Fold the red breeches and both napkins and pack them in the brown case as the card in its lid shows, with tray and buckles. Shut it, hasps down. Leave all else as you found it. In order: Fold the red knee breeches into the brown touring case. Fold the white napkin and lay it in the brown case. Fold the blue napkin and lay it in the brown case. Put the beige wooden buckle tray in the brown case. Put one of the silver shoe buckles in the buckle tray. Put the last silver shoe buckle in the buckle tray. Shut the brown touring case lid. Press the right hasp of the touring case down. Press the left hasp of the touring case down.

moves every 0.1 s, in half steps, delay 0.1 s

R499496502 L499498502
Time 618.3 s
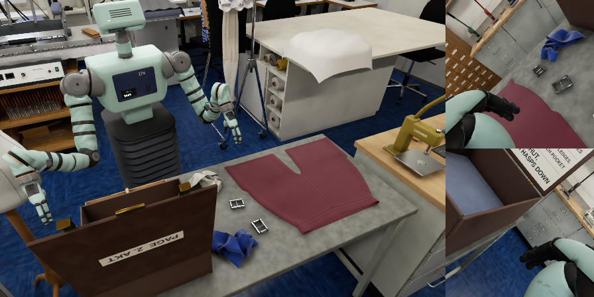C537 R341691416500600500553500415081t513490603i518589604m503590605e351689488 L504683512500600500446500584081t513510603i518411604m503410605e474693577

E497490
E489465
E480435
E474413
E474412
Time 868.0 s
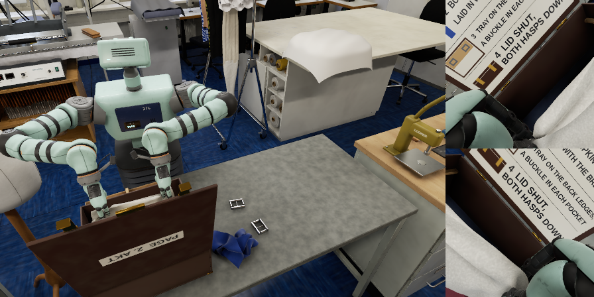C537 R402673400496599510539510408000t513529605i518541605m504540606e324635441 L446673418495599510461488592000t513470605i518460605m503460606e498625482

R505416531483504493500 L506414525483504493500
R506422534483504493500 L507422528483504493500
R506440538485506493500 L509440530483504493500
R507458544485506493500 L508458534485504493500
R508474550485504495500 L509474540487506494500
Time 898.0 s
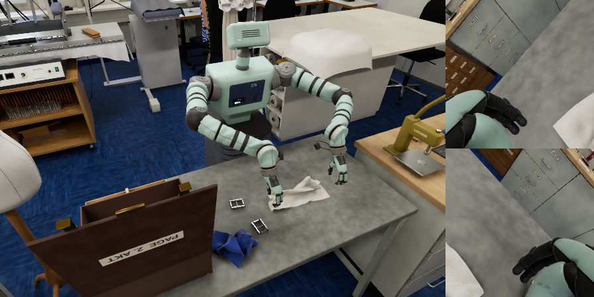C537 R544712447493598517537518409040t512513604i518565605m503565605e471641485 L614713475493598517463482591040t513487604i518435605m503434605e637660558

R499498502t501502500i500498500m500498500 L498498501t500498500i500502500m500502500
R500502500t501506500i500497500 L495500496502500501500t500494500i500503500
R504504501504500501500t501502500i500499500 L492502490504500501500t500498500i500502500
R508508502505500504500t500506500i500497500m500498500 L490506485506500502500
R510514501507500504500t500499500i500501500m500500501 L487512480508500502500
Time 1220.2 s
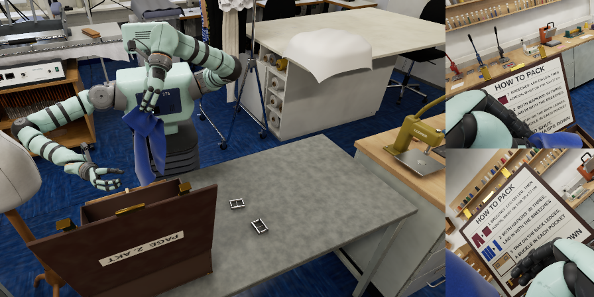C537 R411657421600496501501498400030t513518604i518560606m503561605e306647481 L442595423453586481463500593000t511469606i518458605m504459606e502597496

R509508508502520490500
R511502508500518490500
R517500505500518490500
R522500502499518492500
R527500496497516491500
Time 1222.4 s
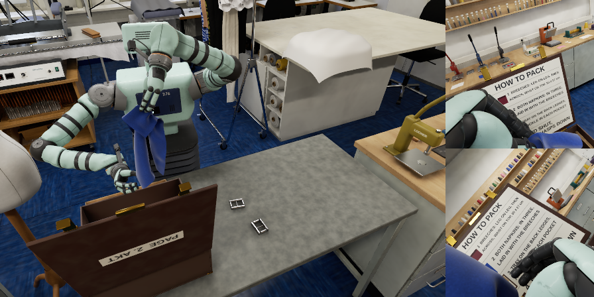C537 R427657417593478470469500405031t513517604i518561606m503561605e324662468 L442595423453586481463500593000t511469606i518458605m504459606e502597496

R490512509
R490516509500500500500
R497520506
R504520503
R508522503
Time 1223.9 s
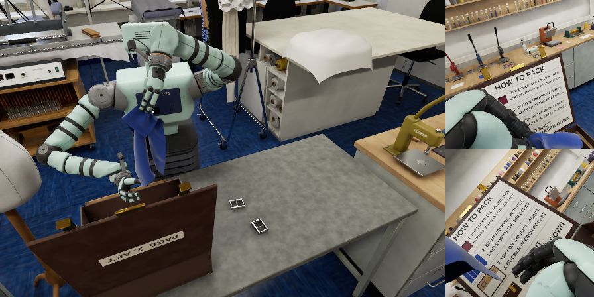C537 R427668418593478470469500405040t513513604i518565606m503566605e326670470 L442595423453586481463500593000t511469606i518458605m504459606e502597496

hold
hold
hold
hold
hold
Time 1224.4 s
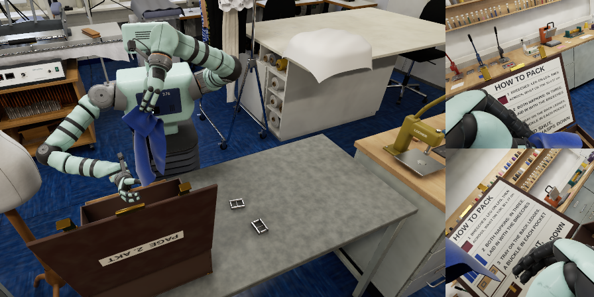C537 R427668418593478470469500405040t513513604i518565606m503566605e326670470 L442595423453586481463500593000t511469606i518458605m504459606e502597496

hold
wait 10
R502496502500504500500
R502496502500510500500e511502494
R503496505500514500500
R505494505500518500500
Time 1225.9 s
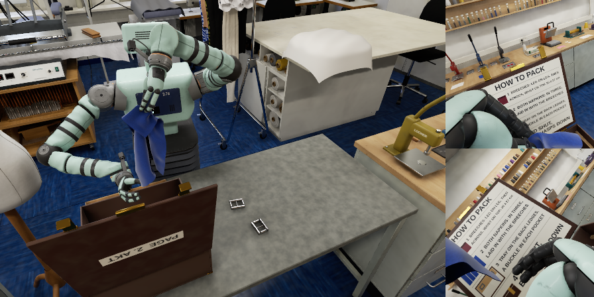C537 R427668418591477466466500406040t513513604i518565606m503566605e327670470 L442595423453586481463500593000t511469606i518458605m504459606e502597496

R506490503498522500500
R506488503498524500500
R505488505500526498500
R505486505500526498500
R505484505500520500500
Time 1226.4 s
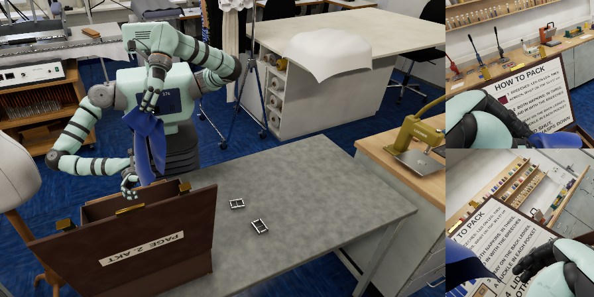C537 R428666417582477448447500415040t513513604i518565606m503566605e334676469 L442595423453586481463500593000t511469606i518458605m504459606e502597496

R504482503500512500500
R502478502498506498500
R502474502
R502474502
R500474502
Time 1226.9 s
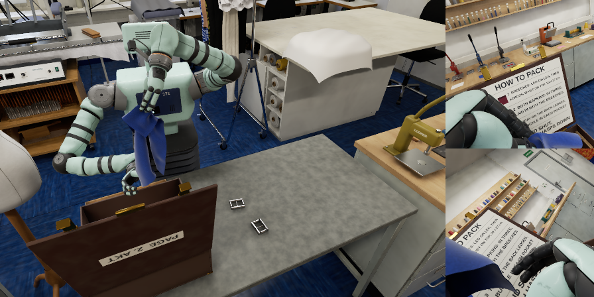C537 R428661417576476440438501422040t513513604i518565606m503566605e339679468 L442595423453586481463500593000t511469606i518458605m504459606e502597496

R500478502
R502484502
hold
hold
hold
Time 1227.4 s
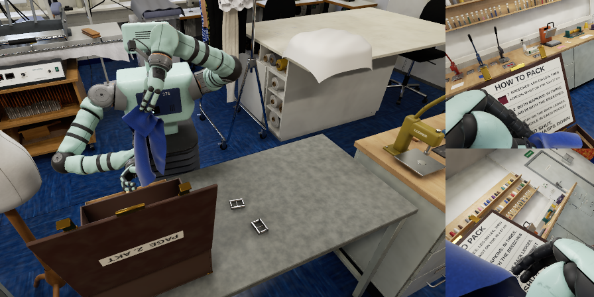C537 R428657417576476440438501422040t513513604i518565606m503566605e339677467 L442595423453586481463500593000t511469606i518458605m504459606e502597496

hold
hold
R500496502
hold
hold
R499498504
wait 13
Rt500506500i500494500m500495500
R501494504
Ri500493499m500495500
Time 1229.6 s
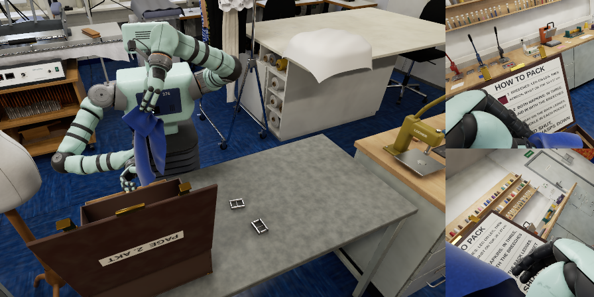C537 R428657417576476440438501422035t513515604i518563606m503563605e339677467 L442595423453586481463500593000t511469606i518458605m504459606e502597496

R499496504t500504500i500493499m500495500
R499496504t500504500i500494500m500495500
R499494504m500495500
Rt500504500i500496500m500495500
R501496504t500504500i500494500m500495500
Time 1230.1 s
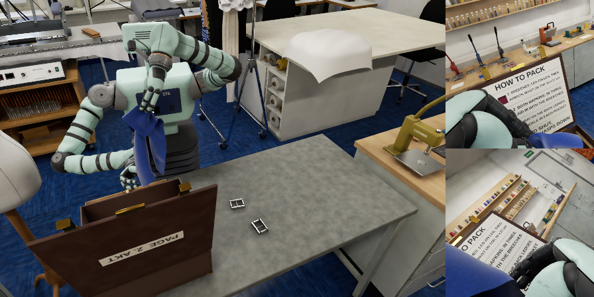C537 R428657417576476440438501422021t513521604i518554606m503556605e339677467 L442595423453586481463500593000t511469606i518458605m504459606e502597496

Rt500504500m500495500
Rt500504500i500495500m500495500
Rt500504500i500494500m500495500
Rt500505500i500494500m500495500
Rt500505500i500495500m500495500
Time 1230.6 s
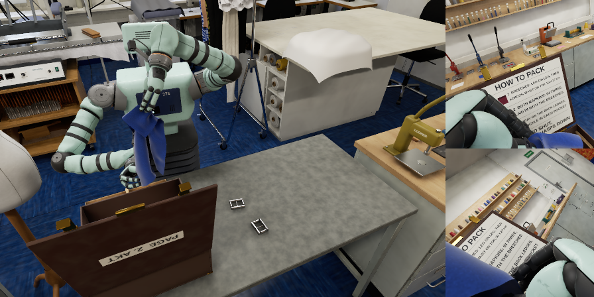C537 R428656418576476440438501422008t513527604i518546606m503548605e339677467 L442595423453586481463500593000t511469606i518458605m504459606e502597496

Rt500505500m500495500
Rt500505500i500497499m500495500
Rt500505500i500495498m500494500
Rt500506500m500495500
Rt500505499i500497499m500499499
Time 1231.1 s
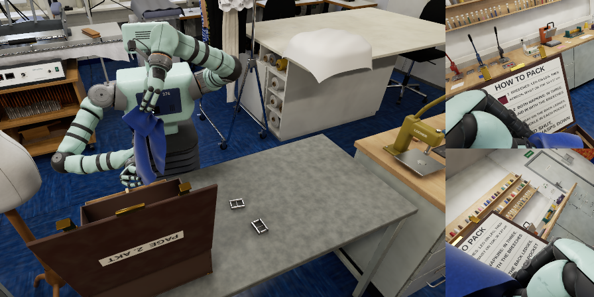C537 R428656418576476440438501422000t512531605i518541605m503541606e339677467 L442595423453586481463500593000t511469606i518458605m504459606e502597496

Rt502520493i498489495m501494497
Rt504533483i496481489m502489493
Rt507541475i495475484m502485491
hold
hold
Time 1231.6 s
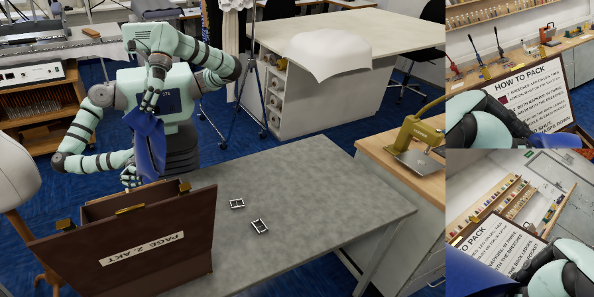C537 R428656418576476440438501422000t511534605i518538604m503539605e339677467 L442595423453586481463500593000t511469606i518458605m504459606e502597496

hold
hold
hold
hold
hold
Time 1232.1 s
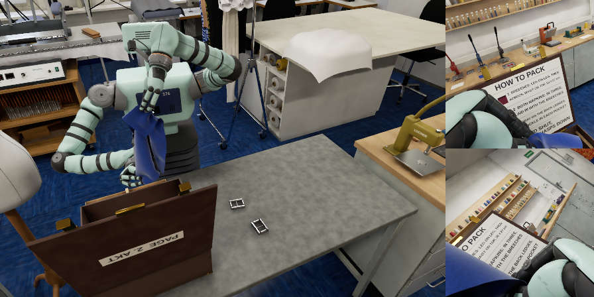C537 R428656418576476440438501422000t511534605i518538604m503539605e339677467 L442595423453586481463500593000t511469606i518458605m504459606e502597496

hold
hold
hold
hold
hold
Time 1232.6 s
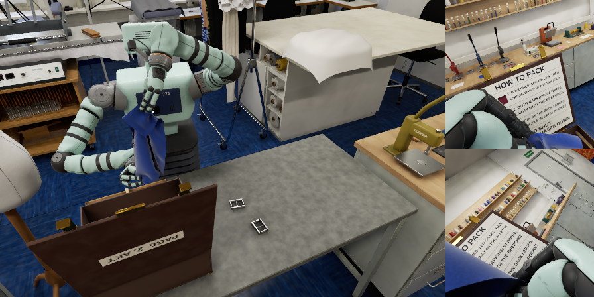C537 R428656418576476440438501422000t511534605i518538604m503539605e339677467 L442595423453586481463500593000t511469606i518458605m504459606e502597496

hold
hold
hold
hold
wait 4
R500496502500496502500 L503498505
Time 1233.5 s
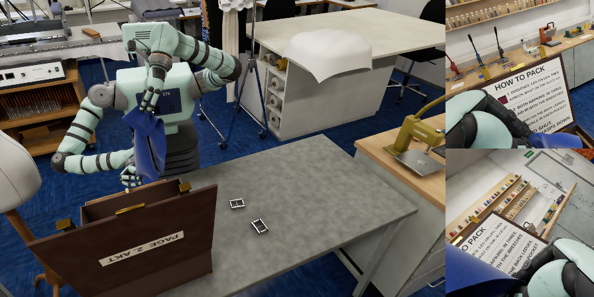C537 R428656418576476440438501422000t511534605i518538604m503539605e339677467 L442595423453586481463500593000t511469606i518458605m504459606e502597496

R498494502500490502500 L505498505
R496490499500484500500 L509498508
R496488499500478500500 L511498508
R496486499500472500500 L515498509
R494486497500470502500 L517500509502500498500
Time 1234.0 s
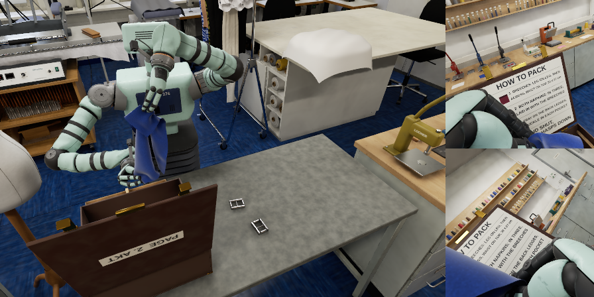C537 R428655417583476449448500415000t511534605i518538604m503539605e333672467 L444595424453586481463500593000t511469606i518458605m504459606e504597496

R494484497500470502500 L516502511
R494484497500468502500 L516504511
R494484497500468502500 L519504509
R494482497500468502500 L519504509
R494482497501468504500 L520504512
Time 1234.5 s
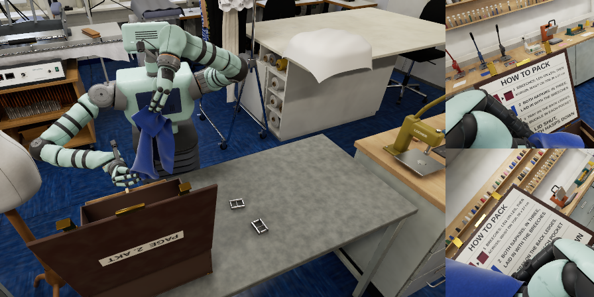C537 R426652417594477475475499403000t511535605i518538604m503539605e322662469 L448597425454587482463500593000t511469606i518458605m504459606e508598498

R494482497501470508500 L520506512
R494480497498470510500 L520510512
R496480497498470512500 L522512512
R496480497498470512500 L522512512
R498480498498470512500 L523514510
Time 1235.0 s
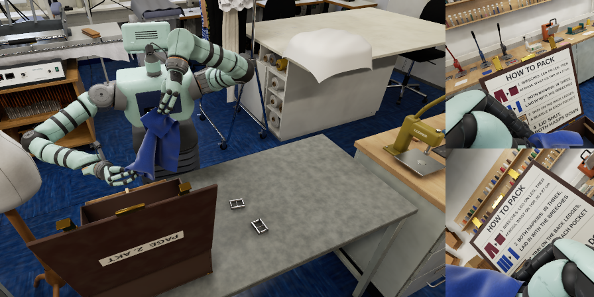C537 R425648416599484504504499400000t510535604i518538604m503539606e317655471 L453600428454587482463500593000t511469606i518458605m504459606e514600500

R498480498498472514500 L521514510
R496480497498472514500t508537477 L520514512
R496478499498474514500 L520514512
R496476499495480517500 L519514509500498502500
R498474500490486523500 L517514509
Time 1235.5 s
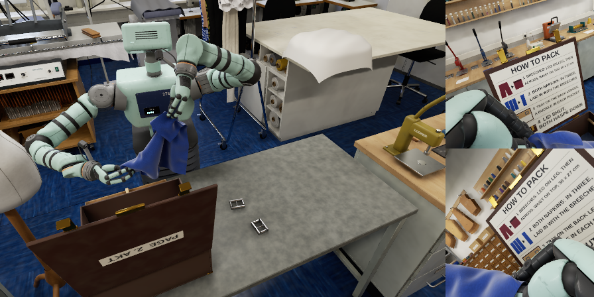C537 R424644415595497530530500405000t510535604i518538604m503540606e319659471 L459605430454587482463500593000t511469606i518458605m504459606e520604502

R500474502487492528500 L516514511499500504500
R498474502487494530500 L516516511497502504500
R498474502489494529500 L516516511497502504500
R498474502489494529500 L517516509499500504500
R498474502487494530500 L515516509499500504500
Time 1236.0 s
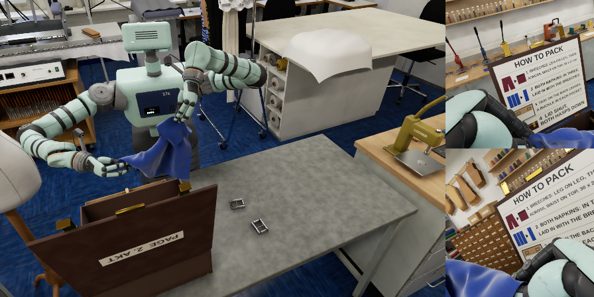C537 R423638415590523537539499408000t510536604i518538604m503540606e320645467 L463610432451585480463500593000t511469606i518458605m504459606e527608505

R498474502487494530500 L513518508499500504500
R500476502488496526500 L511514506499500504500
R502484502493498515500 L505506505
R500492502497500506500 L501500504
hold
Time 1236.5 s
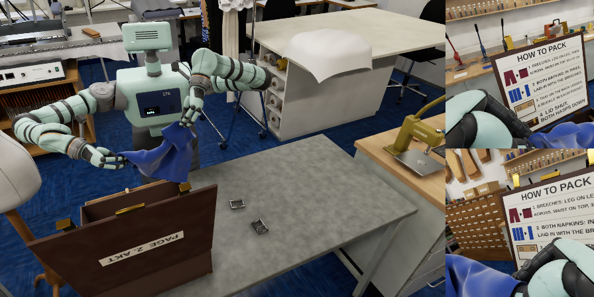C537 R422634414580547538543500410000t510536604i518538604m503540606e322634465 L466614433448583480463499593000t511469606i518458605m504459606e531612507

L500498502
hold
hold
hold
R501488504496496513500 L503504505498500502500
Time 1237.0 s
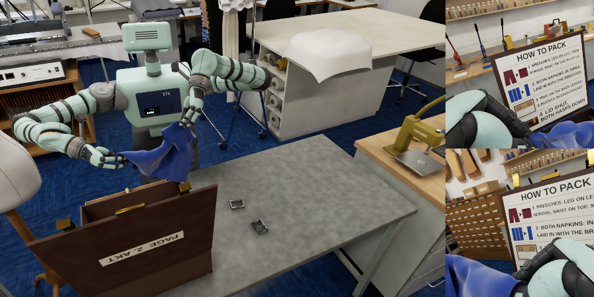C537 R422634414580548537543499410000t510536604i518538604m503540606e322634465 L466614433448583480463499593000t511469606i518458605m504459606e531612507

R501478504490494525500 L504512503495500503500
R503472505487496528500 L506514503495502505500
R503472505485498528500 L503516505497502506500
R501472504485500528500 L502514502499502504500
R499472504485500530500 L500514502499502504500
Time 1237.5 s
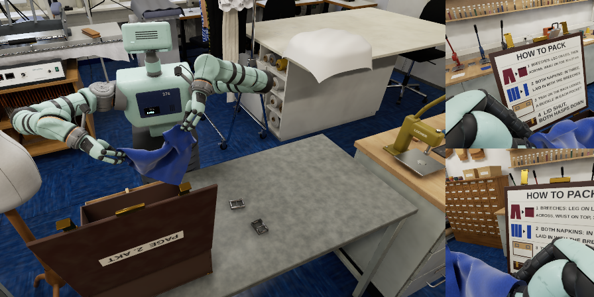C537 R421629415567566534546500411000t510536604i518538604m503540606e326626463 L466618433445581478463501593000t511469606i518458605m504459606e533616508

R499472504485500530500 L500514502497502506500
R501472504485500528500 L502514502497504506500
R503472505485500528500 L501514504499504504500
R503472505485500528500 L501514504499502504500
R503472505485500528500 L502512502499502504500
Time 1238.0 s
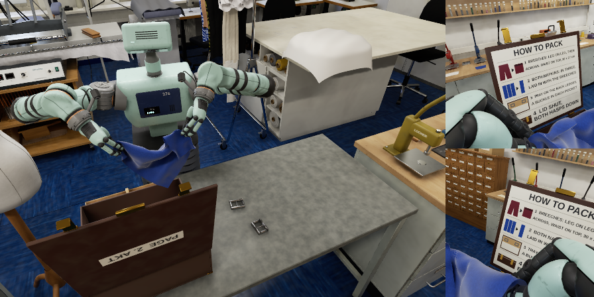C537 R421623414546585524545500411000t510536604i518538604m503540606e332615462 L466623433441578479466500594000t511469606i518458605m504459606e535620509

R501474504485500528500 L502514502499504504500
R501474504485500530500 L502514502497504506500
R503474507485500530500 L500514502497502506500
R505474507485500528500 L499514504499502504500
R503474507485502528500 L499514504499502504500
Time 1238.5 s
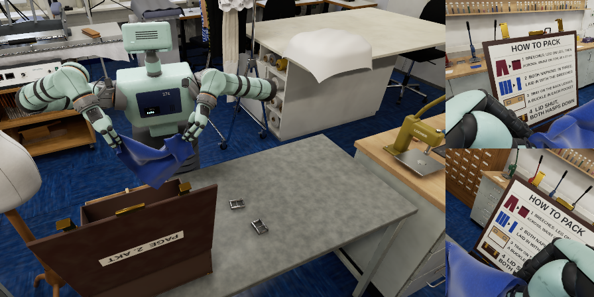C537 R421617414521597511545500411000t510536604i518538604m503540606e340606462 L466627432437575479468501595000t511469606i518458605m504459606e537625510

R503476505487502528500 L498514502497502506500
R505476505487502528500 L496514501497504506500
R505476507487504528500 L496514499499504506500
R505476507487504528500 L494514499499502506500
R505476507485504530500 L490516498499502506500
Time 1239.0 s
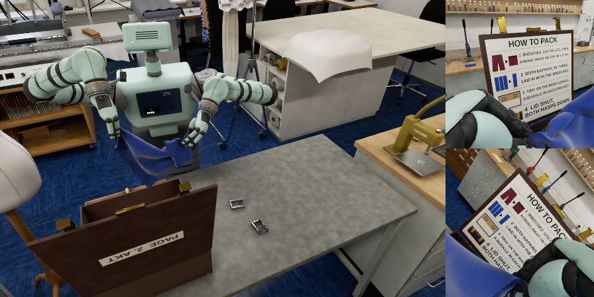C537 R421611415495600499543501410000t510536604i518538604m503540606e350597463 L466632432433572480471500596000t511469606i518458605m504459606e539630510

R507476507485502530500 L488516498497504504500
R507476507487502528500 L486514498497504506500
R507478509487504528500 L484514497499502506500
R505478507487504528500 L484516497499502506500
R505478507487504528500 L485516495497502506500
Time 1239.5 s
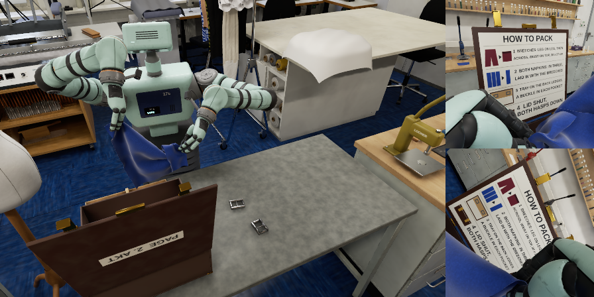C537 R422605416468594487540501408000t510536604i518538604m503540606e361590466 L462637431429568480474500596000t511469606i518458605m504459606e538635509

R505482507488502526500 L485514495497502504500
R505484507488502522500 L486512498499502504500
R503486507491502517500 L488508498499502504500
R501490504494502511500 L492504499
R499494504497500506500 L494500501
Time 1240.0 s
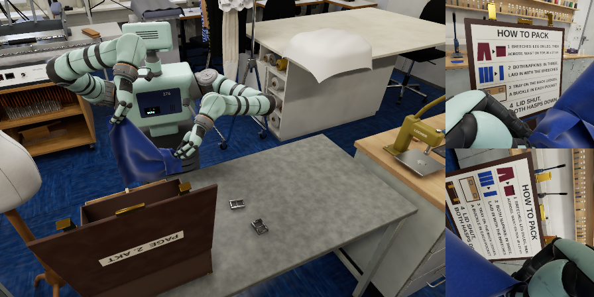C537 R423601417447582479537500407000t510536604i518538604m503540606e369585469 L459641429426564481475500597000t511469606i518458605m504459606e537640508

hold
hold
hold
hold
hold
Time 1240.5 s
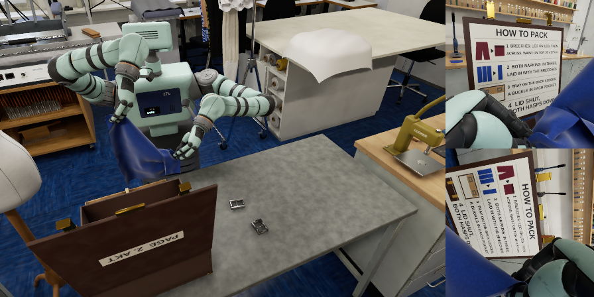C537 R423600417445581478537500407000t510536604i518538604m503540606e370585469 L458641429426564481476500597000t511469606i518458605m504459606e537640507

L496496501
R495498503
hold
hold
hold
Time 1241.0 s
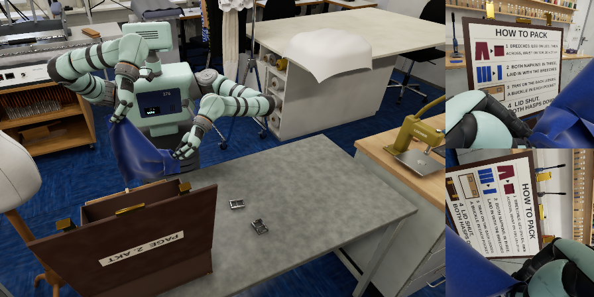C537 R423600417445581478538500407000t510536604i518538604m503540606e370585469 L458641429426564481476500597000t511469606i518458605m504459606e536640507

hold
hold
hold
hold
hold
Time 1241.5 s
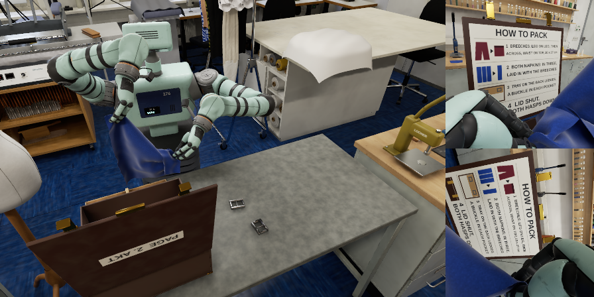C537 R423600417445581478537500407000t510536604i518538604m503540606e370585469 L458641429426564481476500597000t511469606i518458605m504459606e536640507

hold
Lt507460476i496525485m501513492
Lt504474487i498513493m500503496
Lt502502498i500490500m500484500
Lt501519499i500476500m500475500
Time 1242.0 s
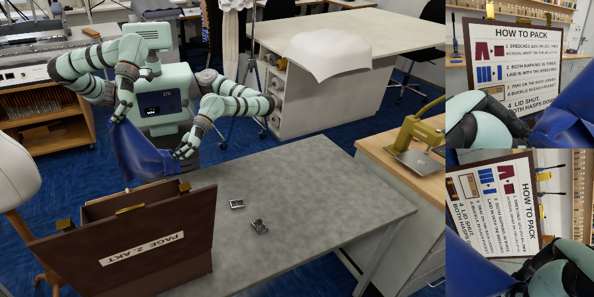C537 R423600417445581478538500407000t510536604i518538604m503540606e370585469 L458641429426564481476500597000t511469605i518458606m503459606e536640507

Lt502524500i500475500m500479500
Lt500520500i500481499m500485499
Lt500509500i500492500m500494500
Lt500502500i500498500
hold
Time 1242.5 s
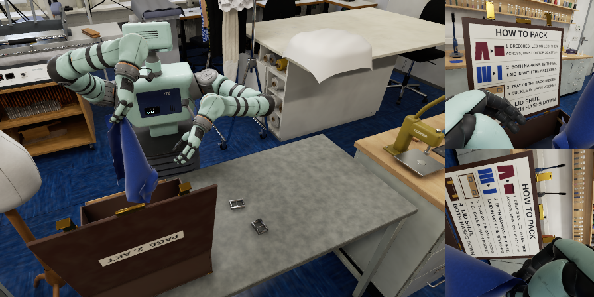C537 R423600417445581478537500407000t510536604i518538604m503540606e370585469 L458641429426564481476500597045t513490604i518432605m503432605e536640507

hold
hold
hold
hold
hold
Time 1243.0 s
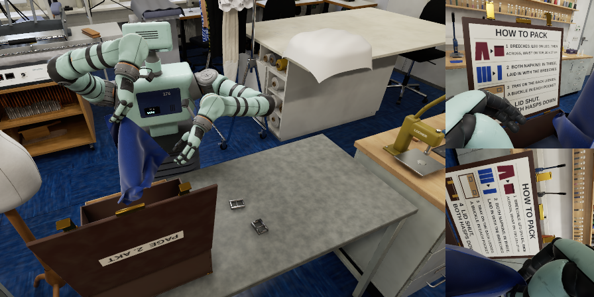C537 R423600417445581478537500407000t510536604i518538604m503540606e370585469 L458641429426564481476500597046t513490605i518432605m503432606e536640507

hold
hold
hold
L505492505
L511488506
